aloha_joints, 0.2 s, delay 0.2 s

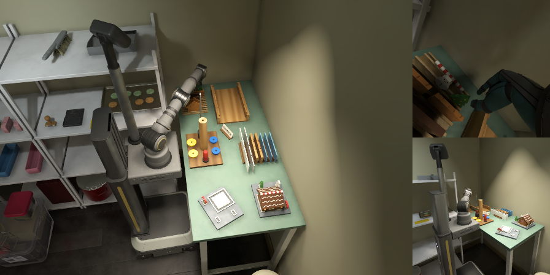R joints -45 64 27 42 -10 42 -35, 384 565 951, 11 -1 -99, 3 100 0, 7, tips 12 25 105, 13 54 106, 6 37 62. Torso joints 571. Base. Camera 176 -985 2243, 10 64 -77, 99 -17 -1
[-0.794, 1.122, 0.466, 0.739, -0.168, 0.734, -0.605, 0.09, 0.012, 0.025, 0.105, 0.013, 0.054, 0.106, 0.006, 0.037, 0.062, 0.571, 0.000, 0.000, 0.000]

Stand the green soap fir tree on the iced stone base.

[-0.790, 1.127, 0.466, 0.752, -0.168, 0.716, -0.608, 0.09, 0.012, 0.026, 0.105, 0.013, 0.053, 0.106, 0.005, 0.037, 0.062, 0.571, 0.000, 0.000, 0.000]
